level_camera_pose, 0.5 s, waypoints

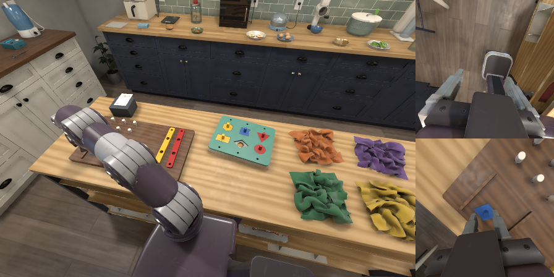R -564 655 486, -18 96 20, 72 -1 69, 36. L -414 566 -226, 0 100 0, 21 0 98, 94. Base. Head -78 51. Camera 752, 0 78 62, 100 0 0
R359664372482596520572499569036 L397642194500600500521500598094 B500500500 E500500

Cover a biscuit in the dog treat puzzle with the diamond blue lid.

R359674372481596520572500570036
